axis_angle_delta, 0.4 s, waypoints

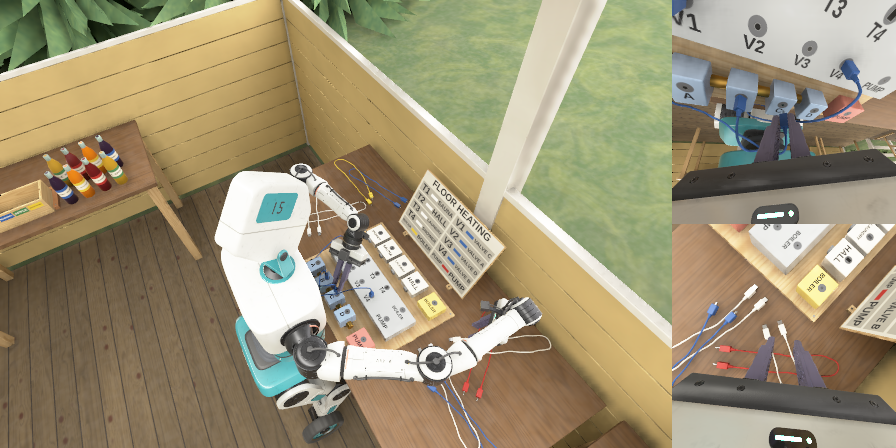R 561 -341 117, -20 28 -94, 82 58 0, 36. L 248 37 108, -56 -32 -77, 50 -87 0, 15. Base. Camera 28 -599 1383, 22 56 -80, 88 -46 -8

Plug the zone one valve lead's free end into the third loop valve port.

right position: 0.0 0.0 0.0
left position: 0.1 0.0 -1.7; gripper: 0.0
base: 0.0 0.0 0.0
